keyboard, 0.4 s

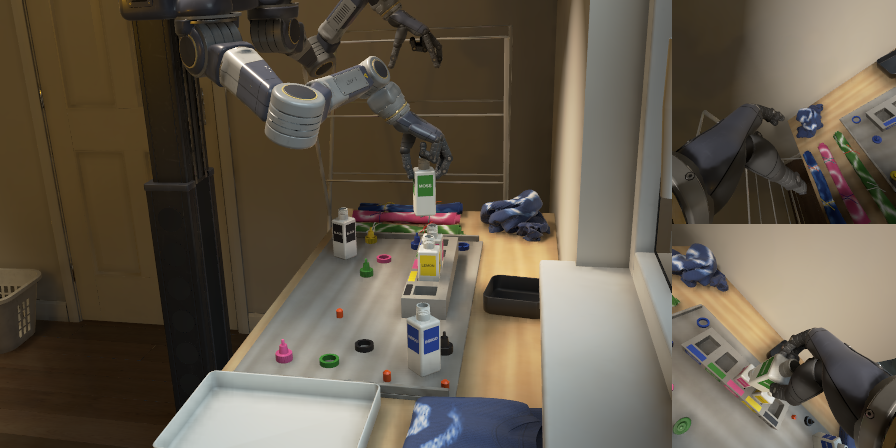R 167 406 1536, 0 100 -1, 100 0 1, 39, tips 15 19 124, 23 72 125, 6 73 125, -10 43 56, -22 41 51. L 191 226 1956, 0 100 0, -98 0 22, 96, tips 15 12 123, 23 -106 124, 6 -106 125, -10 -40 66, -21 -39 60. Base. Camera 674, -2 32 95, 100 5 0

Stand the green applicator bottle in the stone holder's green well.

R> d27 f61 w65 e11 x15 L> w1
